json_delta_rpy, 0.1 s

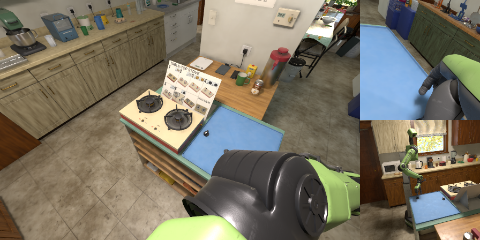R 82 -495 929, 11 -24 -96, -64 -76 12, 33, tips 15 14 124, 15 80 125, 6 44 74, -10 40 66. Base. Head -45 50. Camera 104 -55 1671, 46 -45 -76, -71 -71 0

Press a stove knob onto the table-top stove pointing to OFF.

{"arm": {"position": {"x": -8.5, "y": 4.1, "z": 0.9}, "rotation": {"roll": 1.0, "pitch": -0.8, "yaw": 0.0}}}
